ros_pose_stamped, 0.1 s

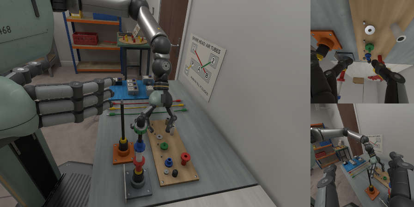R 369 -189 372, 30 95 -7, 94 -30 -12, 126, tips 0 -75 145, 23 74 147, 0 74 147, -23 74 147. L 545 7 100, 9 -54 -84, 98 21 -3, 45, tips 0 32 145, 23 -103 129, 0 -31 146, -23 -103 129. Base. Camera 531 -424 503, -3 83 -56, 99 9 9
right_pose: {position: {x: 0.3688, y: -0.1887, z: 0.3721}, orientation: {x: -0.615, y: -0.396, z: -0.524, w: 0.436}}
right_gripper: {position: 0.1261}
right_thumb: {thumb_x: 0.0000, thumb_y: -0.0753, thumb_z: 0.1451}
right_index: {index_x: 0.0230, index_y: 0.0736, index_z: 0.1467}
right_middle: {middle_x: 0.0000, middle_y: 0.0736, middle_z: 0.1467}
right_ring: {ring_x: -0.0230, ring_y: 0.0736, ring_z: 0.1467}
left_pose: {position: {x: 0.5453, y: 0.0067, z: 0.0999}, orientation: {x: 0.600, y: 0.747, z: -0.189, w: 0.214}}
left_gripper: {position: 0.0450}
left_thumb: {thumb_x: 0.0000, thumb_y: 0.0321, thumb_z: 0.1450}
left_index: {index_x: 0.0230, index_y: -0.1030, index_z: 0.1287}
left_middle: {middle_x: 0.0000, middle_y: -0.0306, middle_z: 0.1464}
left_ring: {ring_x: -0.0230, ring_y: -0.1030, ring_z: 0.1287}
base: {forward: 0.0000, left: 0.0000, turn_left: 0.000}

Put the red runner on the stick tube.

right_pose: {position: {x: 0.3686, y: -0.1892, z: 0.3722}, orientation: {x: -0.615, y: -0.397, z: -0.523, w: 0.436}}
left_pose: {position: {x: 0.5913, y: -0.0181, z: 0.0990}, orientation: {x: 0.567, y: 0.773, z: -0.180, w: 0.221}}
left_gripper: {position: 0.0452}
left_thumb: {thumb_x: 0.0000, thumb_y: 0.0324, thumb_z: 0.1451}
left_index: {index_x: 0.0230, index_y: -0.1031, index_z: 0.1286}
left_middle: {middle_x: 0.0000, middle_y: -0.0307, middle_z: 0.1463}
